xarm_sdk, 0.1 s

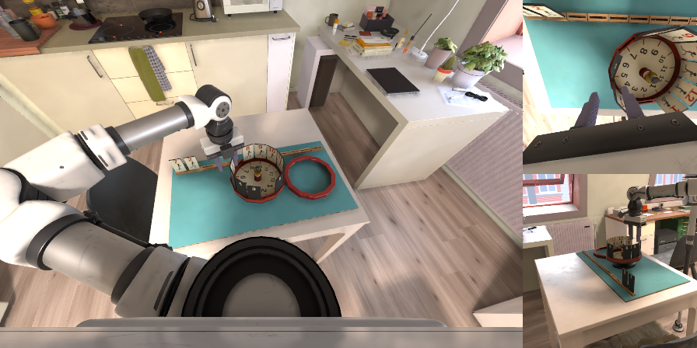R 629 108 938, 1 0 -100, 46 -89 0, 40. Base. Head 0 54. Camera 243 0 1421, 59 0 -81, 0 -100 0
arm.set_servo_cartesian([629.4, 108.1, 938.2, 179.7, -0.2, 27.5])
arm.set_gripper_position(311)
base.move(0.0, 0.0, 0.0)
head.move(0.0, 54.2)

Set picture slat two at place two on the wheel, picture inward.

arm.set_servo_cartesian([648.8, 138.1, 932.8, 180.0, 0.2, 40.4])
base.move(-0.1, 0.0, 0.0)
